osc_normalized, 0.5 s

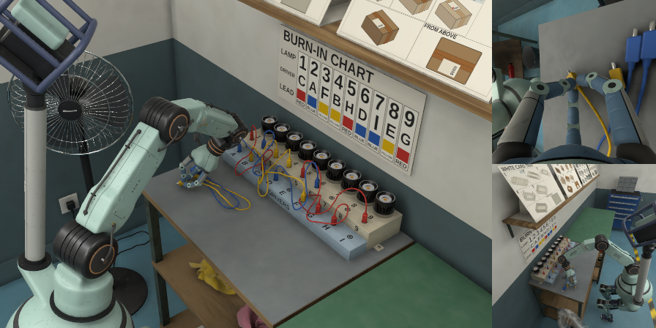R 407 255 27, -53 35 -77, 64 -43 -63, 6, tips 0 -5 144, 13 5 145, -13 6 145. Base. Camera -354 -1086 1161, 49 65 -57, 80 -60 0

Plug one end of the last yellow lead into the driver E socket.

[0.014, -0.101, 0.421, -0.077, -0.443, 0.218, 1.00, 0.000, 0.017, -0.011, -0.042, -0.012, -0.032, 0.044, -0.014, -0.033, 0.000, 0.000, 0.000]
